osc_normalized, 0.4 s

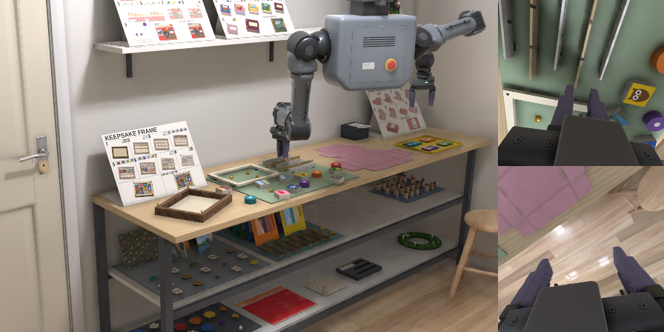R 389 -533 304, 0 0 -100, 0 -100 0, 94. L 465 139 92, 0 0 -100, -91 -42 0, 24. Base. Camera -2267 1290 908, 90 -33 -28, -34 -94 1

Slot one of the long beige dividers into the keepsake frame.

[0.000, 0.000, 0.000, 0.000, 0.000, 0.000, -1.00, 0.000, 0.000, 0.000, 0.000, 0.000, 0.000, 0.49, 0.209, -0.358, -0.071]
